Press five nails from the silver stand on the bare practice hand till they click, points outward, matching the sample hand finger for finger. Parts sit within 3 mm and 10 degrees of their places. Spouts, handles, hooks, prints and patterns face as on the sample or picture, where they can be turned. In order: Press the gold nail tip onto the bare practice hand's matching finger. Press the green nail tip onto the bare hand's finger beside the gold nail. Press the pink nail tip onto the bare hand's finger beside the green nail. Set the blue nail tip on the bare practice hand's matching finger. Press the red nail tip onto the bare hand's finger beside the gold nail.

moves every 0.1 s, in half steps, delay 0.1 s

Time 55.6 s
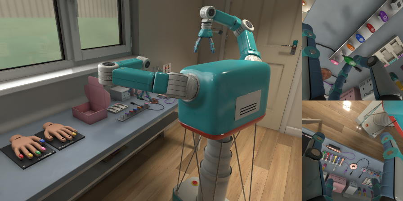C522 R586542576499600500417500444126t500427623i572500623m500572623r428500623e652514597 L486608547489599509440501420010t500511624i589500614m500488624r416500618e456556482

L462448411
L460452410
L456454409
L452458408
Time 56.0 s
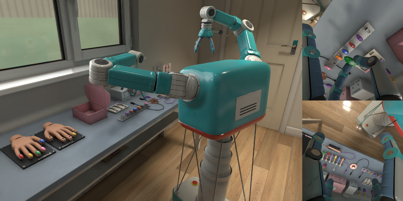C522 R586542576499600500417500444126t500427623i572500623m500572623r428500623e652514597 L477598527489599509440500420010t500511624i589500614m500488624r416500618e452549460

L448468409
L443478412
L434488414
L428498417
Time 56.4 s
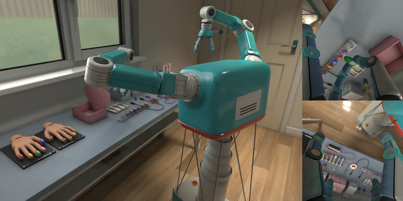C522 R586542576499600500417500444126t500427623i572500623m500572623r428500623e652514597 L465592507489599509440500420010t500511624i589500614m500488624r416500618e456543435

L424506422
L421514425
L418520429
L416522432e529492464
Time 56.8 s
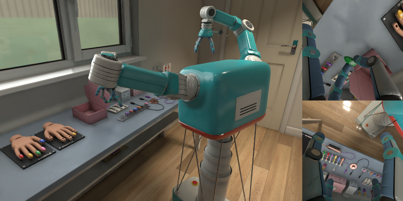C522 R586542576499600500417500444126t500427623i572500623m500572623r428500623e652514597 L448595490489599508440500420010t500511624i589500614m500488624r416500618e466537416

L417526435e521498474
L419528437
L420530438500498502500
L422532440
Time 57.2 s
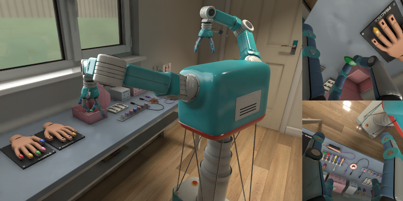C522 R586542576499600501417500444126t500427623i572500623m500572623r428500623e652514597 L430601476489599509440501420010t500511624i589500614m500488624r416500618e471535410

L429534446
L438536452
L450536459
L462536468
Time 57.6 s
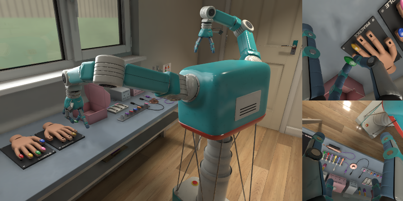C522 R586542576499600501417500444126t500427623i572500623m500572623r428500623e652514597 L414609465489599508441500419010t500511624i589500614m500488624r416500618e470536411

L474534479
L482528488
L492520492
L497510495
